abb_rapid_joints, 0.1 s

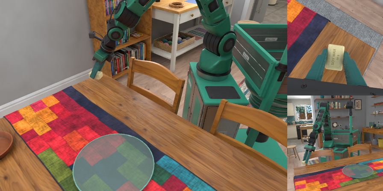R joints -28 27 -16 117 9 12 31, 861 11 87, 46 -16 -88, -34 -94 0, 39. Camera 622 969 649, -1 -81 -59, -100 1 0
MoveAbsJ [-27.8,27.3,-16.4,117.3,8.6,12.3,31.1], vmax, fine, tool0;
g_MoveTo 38.9;

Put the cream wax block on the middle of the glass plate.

MoveAbsJ [-30.9,24.8,-14.4,118.5,8.8,12.6,28.1], vmax, fine, tool0;
g_MoveTo 0.0;
